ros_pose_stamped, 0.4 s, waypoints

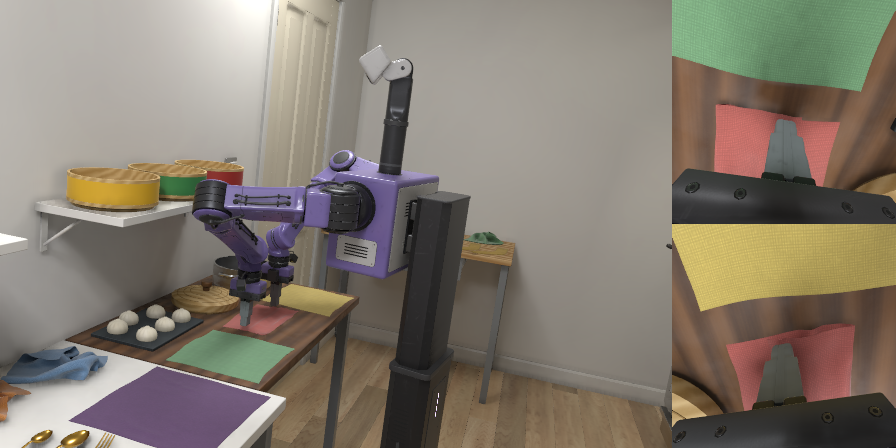R 431 -112 828, -1 0 -100, -99 -17 1, 0. L 396 99 827, 0 0 -100, 99 17 0, 0. Base. Camera -567 1549 1457, 43 -88 -18, -88 -45 11
right_pose: {position: {x: 0.4308, y: -0.1124, z: 0.8276}, orientation: {x: 0.764, y: -0.645, z: -0.001, w: 0.003}}
right_gripper: {position: 0.0000}
left_pose: {position: {x: 0.3963, y: 0.0991, z: 0.8268}, orientation: {x: -0.643, y: -0.765, z: 0.001, w: 0.002}}
left_gripper: {position: 0.0000}
base: {forward: 0.0000, left: 0.0000, turn_left: 0.000}

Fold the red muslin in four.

right_pose: {position: {x: 0.4416, y: -0.1114, z: 0.8156}, orientation: {x: 0.764, y: -0.645, z: 0.000, w: 0.002}}
left_pose: {position: {x: 0.4070, y: 0.1001, z: 0.8148}, orientation: {x: -0.646, y: -0.763, z: -0.002, w: 0.001}}
base: {forward: -0.0011, left: 0.0000, turn_left: 0.000}
